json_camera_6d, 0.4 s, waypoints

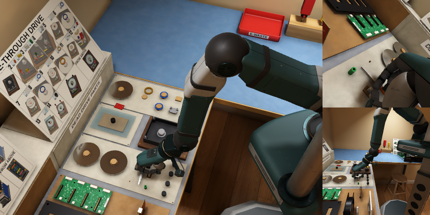R -41 222 1272, 1 62 79, -99 -9 8, 0, tips 18 36 106, 19 53 108, 6 44 73. Base. Camera 1145, 0 -62 -79
{"arm": {"position": [-0.041, 0.222, 1.272], "rotation": [-0.120, 0.780, -0.614, -0.993, -0.090, 0.079], "gripper": 0.000, "thumb": [0.018, 0.036, 0.106], "index": [0.019, 0.053, 0.108], "middle": [0.006, 0.044, 0.073]}, "base": [0.000, 0.000, 0.000]}

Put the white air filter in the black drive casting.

{"arm": {"position": [-0.039, 0.214, 1.264], "rotation": [-0.121, 0.781, -0.612, -0.993, -0.091, 0.079], "gripper": 0.000, "thumb": [0.018, 0.040, 0.104], "index": [0.020, 0.049, 0.106], "middle": [0.006, 0.044, 0.069]}, "base": [0.000, 0.000, 0.000]}
